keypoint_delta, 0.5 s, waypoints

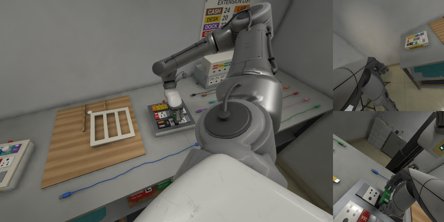R 49 542 492, 0 100 0, 28 0 -96, 41, tips 14 21 134, 26 78 136, 7 78 135, -11 46 60. L -622 332 -311, 0 100 0, 79 0 -61, 104, tips 9 10 133, 25 -112 135, 6 -113 135, -11 -113 131. Base. Head -52 46. Camera 642, 0 72 69, 100 0 0

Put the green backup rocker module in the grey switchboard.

R504518489499495508489503539t502528492i498484496m499487496r500500500 L500500500 B500499500 E501500
